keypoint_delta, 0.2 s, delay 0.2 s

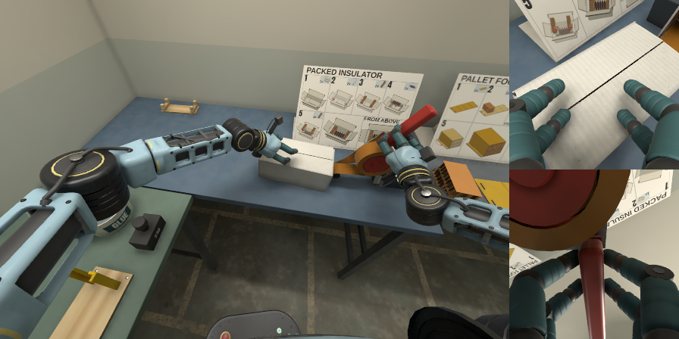R 388 362 425, 17 1 98, -87 -46 16, 15, tips 18 -17 130, 19 14 130, -19 15 131, -19 -16 130. L 97 468 483, 63 64 44, 57 0 -82, 59, tips 19 38 131, 19 -38 131, -19 -35 131, -19 34 131. Base. Head -6 50. Camera 1410, 0 77 64, 100 0 0

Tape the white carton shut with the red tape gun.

R499500501488492502514505497t501528486i500462473m500459470r500540471 L502507486498503510485502511t500501500i500500500m500511499r500490499 B500500500
